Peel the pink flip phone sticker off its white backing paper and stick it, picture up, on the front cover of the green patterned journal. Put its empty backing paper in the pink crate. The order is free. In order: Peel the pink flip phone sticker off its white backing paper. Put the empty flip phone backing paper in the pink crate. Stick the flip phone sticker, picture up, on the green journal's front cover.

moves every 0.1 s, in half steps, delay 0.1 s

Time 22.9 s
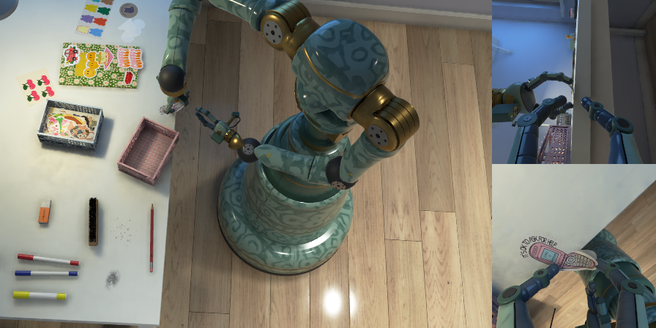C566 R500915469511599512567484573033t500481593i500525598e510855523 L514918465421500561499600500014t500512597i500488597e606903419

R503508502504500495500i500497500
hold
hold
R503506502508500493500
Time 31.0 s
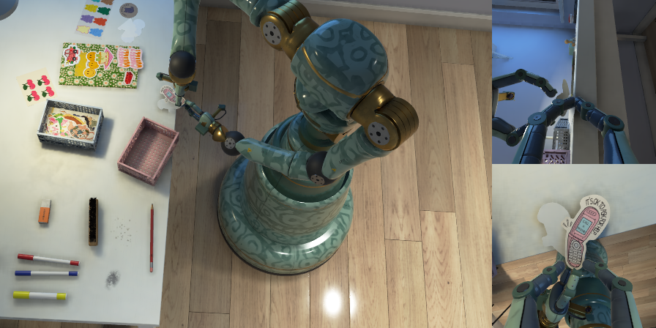C566 R502910472500600501525499597017t500486597i500513597e511842528 L505918472425500566500600500000t500504596i500498595e593899420

hold
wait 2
R500500500
hold
R503498500
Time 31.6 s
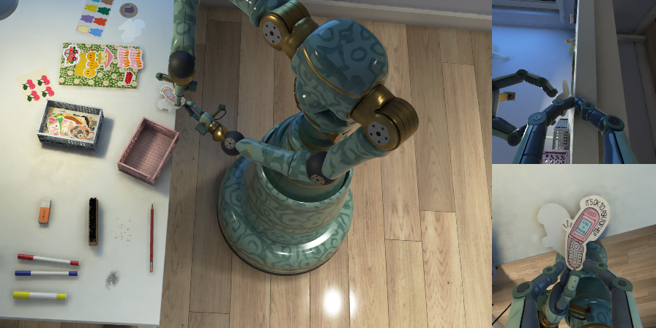C566 R502910472500600501525499597017t500486597i500514597e511842528 L505918472425500566500600500000t500504596i500498595e593899420

hold
hold
R503492502
R505486504
R504488501
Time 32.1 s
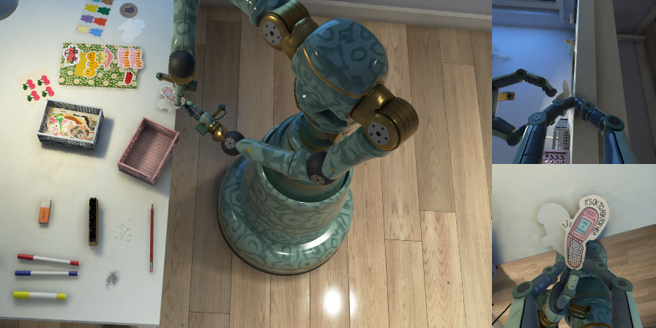C566 R502910472501600501525499597017t500486597i500514597e511841528 L505918472425500566500600500000t500504596i500498595e593899420

hold
hold
hold
hold
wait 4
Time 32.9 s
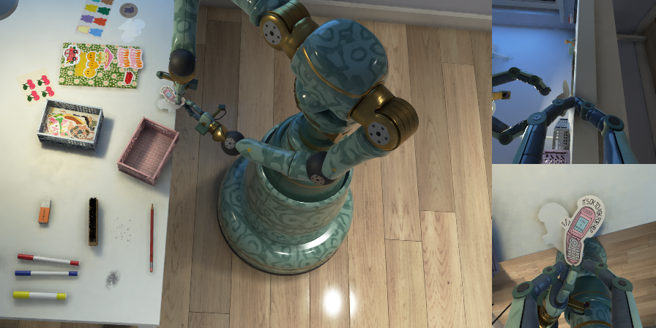C566 R502909472500600501525499597017t500486597i500514597e511840528 L505918472425500566500600500000t500504596i500498595e593899420

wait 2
Re502502501
Re513534512
Re527562518 Le495498496
Re542586521
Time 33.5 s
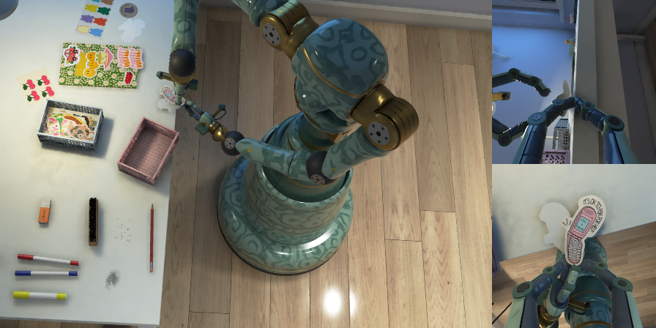C566 R502909471501600500524499597017t500486597i500514597e512841528 L505918472425500566500600500000t500504596i500498595e593899420

Re550592520
Re545586506
Re539580494
Rt500502500i500498500e541580486
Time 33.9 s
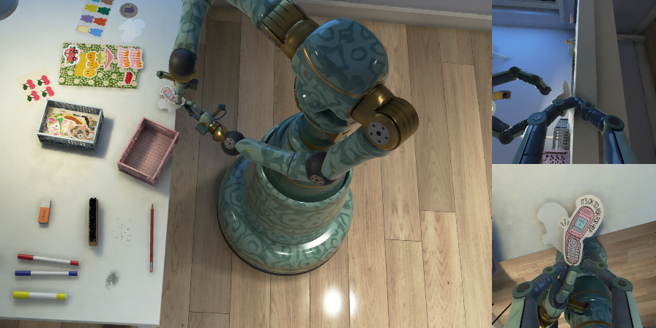C566 R502909472501600501525499597017t500486597i500514597e523864531 L505918472425500566500600500000t500504596i500498595e593899419

R503498500496502502500t500506498i500492497e537558490
R503498502491504506500t500519491i500475486e532526504
R505500506483506510500t500508497i500489496
R507500508475508514500t500517490i500478485
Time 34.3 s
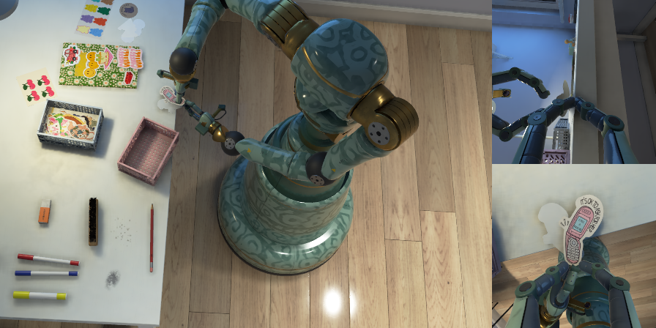C566 R502909472499600497527503596002t500493595i500506594e529872530 L505918472425500566500600500000t500504596i500498595e593899419

R506500509474510515500t500498502i500502503
R506498509471512516500t500499501i500502502
R507498510471512516500t500495502i500508504
R507500510471510516500
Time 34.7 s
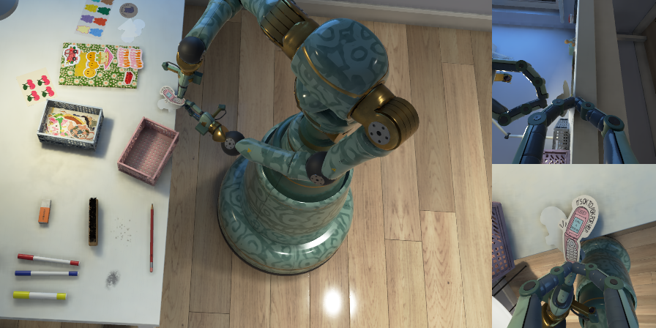C566 R503909474486596475533528590000t500494595i500503594e547876536 L505918472425500566500600500000t500504596i500498595e593899419

R506500509471510516500i500505502
R506500509471512516500t500499501i500502501
R508500509471512516500
R508500509471512516500
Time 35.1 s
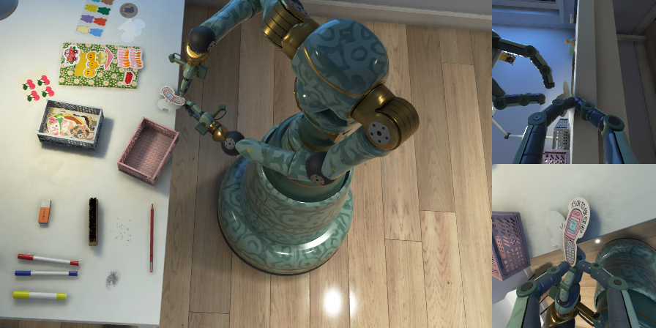C566 R503909476475588459535548580007t500490596i500509596e560877536 L505918472425500566500600500000t500504596i500498595e593899419

R507500508471510516500
R505502506471510516500
R505504504471512516500
R505506504471512516500
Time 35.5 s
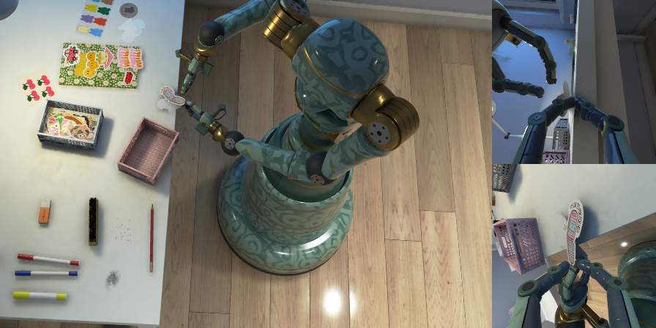C566 R504909477460571442534571562008t500491596i500509597e578878533 L505918472425500566500600500000t500504596i500498595e593899419

R506506502471510516500
R506506502471510516500
R506506502471512516500
R504506501472512514500
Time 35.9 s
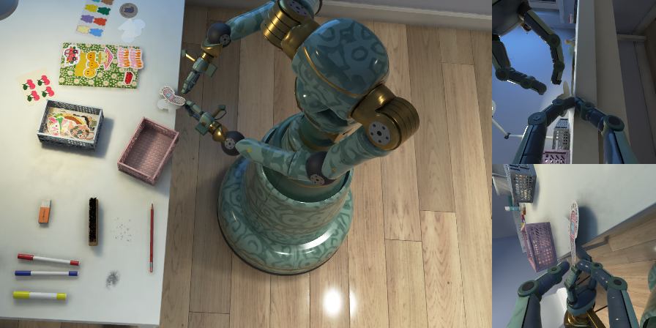C566 R505910478448551432530586542007t500491596i500509597e586878530 L505918472425500566500600500000t500504596i500498595e592899419

R504506501478510513500
R504504501482508511500
R503502500488504506500
R503498500
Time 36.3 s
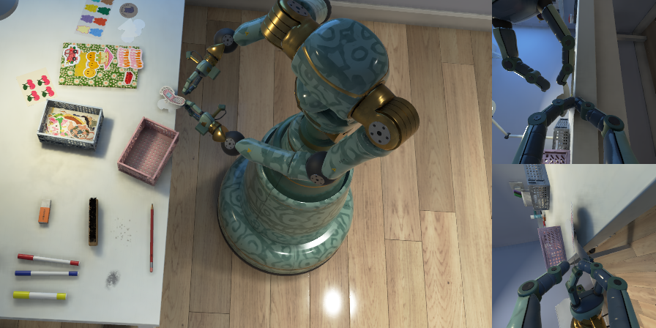C566 R505912478439536429525593526007t500491596i500509597e590881525 L505918472425500566500600500000t500504596i500498595e592899419

hold
hold
hold
R500500497
R496502495
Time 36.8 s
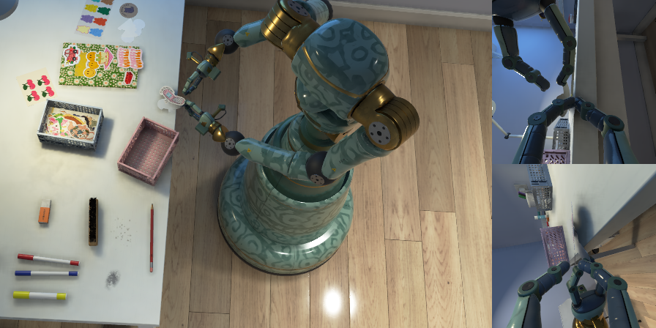C566 R505911478439534429525594524007t500491596i500509597e591881524 L505918472425500566500600500000t500504596i500498595e592899419

R495502494
R494502491502500501500
R493502490
R493502490
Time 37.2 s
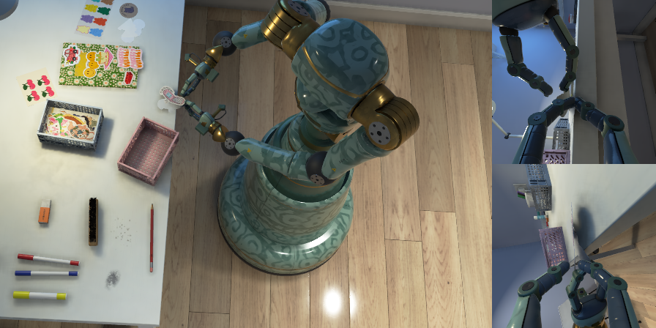C566 R503912476439535429524594525007t500491596i500509597e588883524 L505918472425500566500600500000t500504596i500498595e592899419

R494502491
R496502492
hold
hold
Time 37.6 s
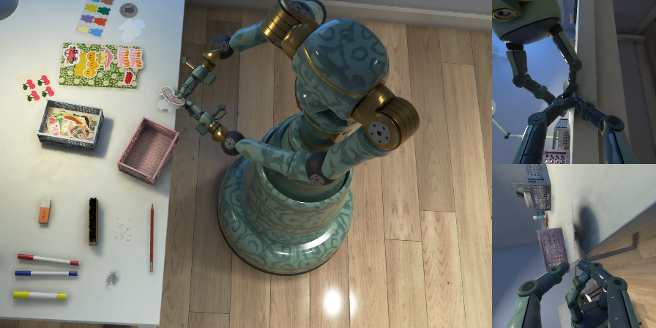C566 R502913475439535429524594525007t500491596i500509597e587884524 L505918472425500566500600500000t500504596i500498595e592899419

hold
hold
Rt500505500i500496500
R503500500
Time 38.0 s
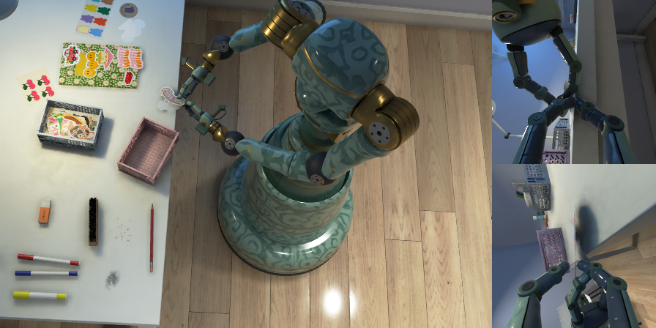C566 R502913474439535429524594525007t500491596i500508597e587884524 L505918472425500566500600500000t500504596i500498595e592899419

Rt500505500i500496500
R502500501t500505500i500495500
Rt500505498i500493497
Rt500512493i500483490
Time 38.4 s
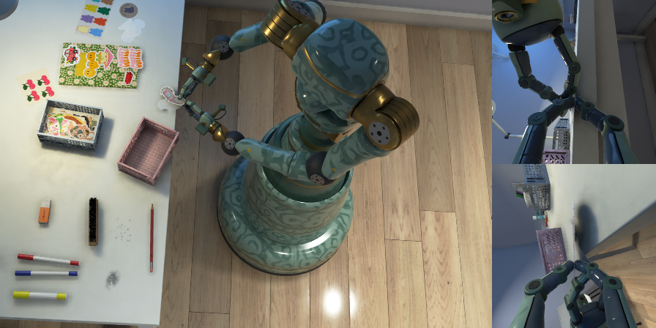C566 R502913475439535429524594525000t500496597i500505597e587884524 L505918472425500566500600500000t500504596i500498595e592899419

R503498500t500517488i500475482
Rt500518488i500475481
hold
hold
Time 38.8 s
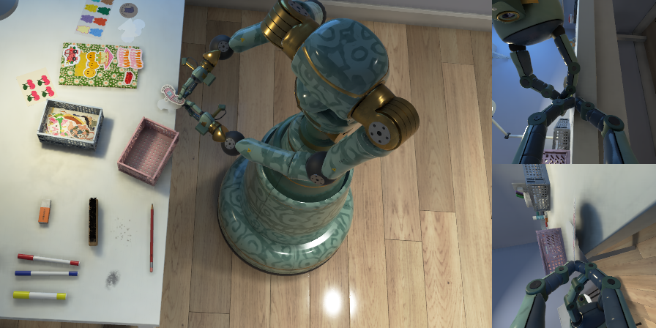C566 R502913475439535429524594525000t500498596i500503596e587884524 L505918472425500566500600500000t500504596i500498595e593899419

hold
hold
R500496500
R498494499
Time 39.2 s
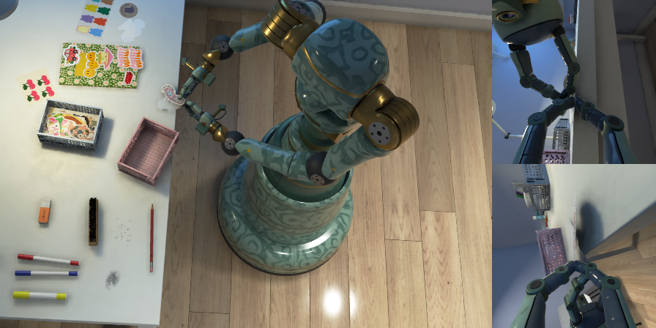C566 R502913475439535429524594525000t500498596i500503596e587884524 L505918472425500566500600500000t500504596i500498595e593899419

R496490499
R494486501
R490482503
R489476504
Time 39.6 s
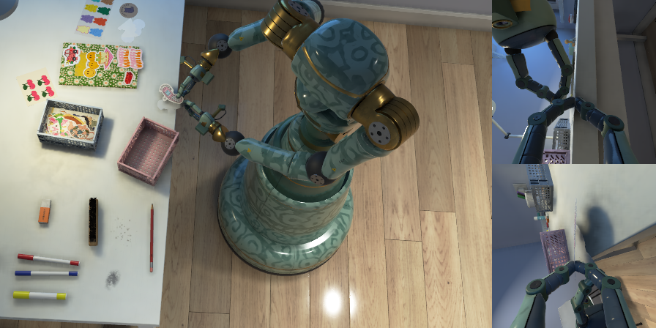C566 R500911475439535429524594525000t500498596i500503596e586884525 L505918472425500566500600500000t500504596i500498595e592899419

R490466507
R491458508
R494462508 Lt500487492i500514492
R495472506
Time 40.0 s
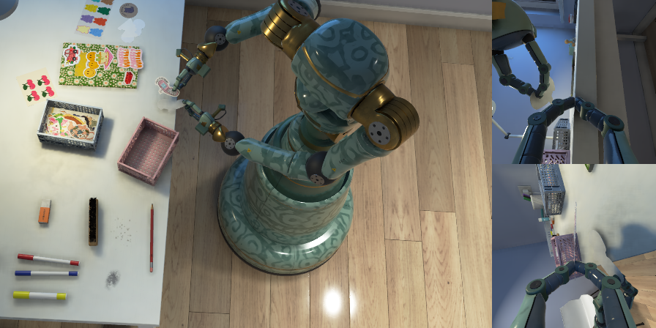C566 R498904476439535429524594525000t500498596i500503596e583882528 L505918472425500566500600500000t500504596i500498595e592899419

R498482503
R502492501499498502500
hold
R503500500500500500500
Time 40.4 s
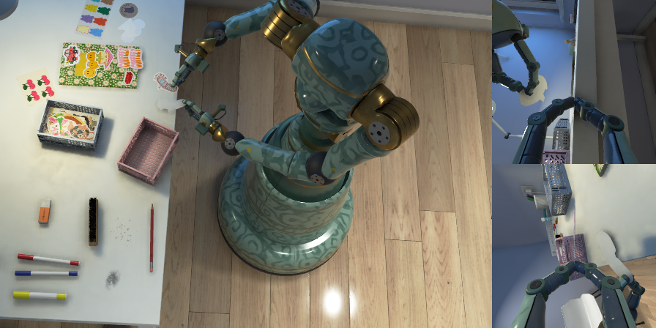C566 R497901477439534428524594525000t500498596i500503596e582880530 L505918472425500566500600500000t500503595i500497596e592899419

hold
hold
R493496502504496498500
R481496506508490493500
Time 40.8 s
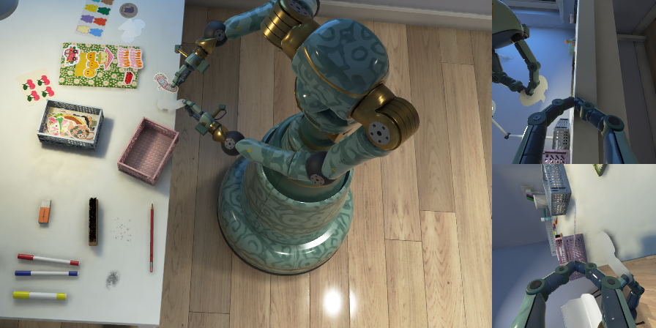C566 R496901477440535428524593526000t500498596i500503596e581880531 L505918472425500566500600500000t500503595i500497596e592899419

R468496509511482488500
R460494510516476485500
R453494510519474482500
R452494511519474482500 L503496500
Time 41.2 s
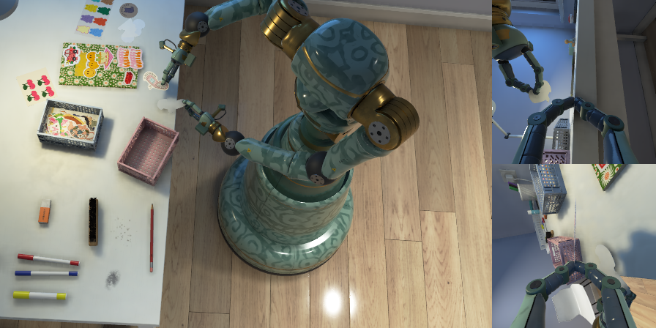C566 R489901479454547425528588538000t500498596i500503596e569877536 L505918472425500566500600500000t500503595i500497596e592899419

R452492511520472483500 L506490499
R452492511520472483500 L510484500
R452494511519474482500 L513472500500498497500
R453494510518474483500 L512460497498494496500
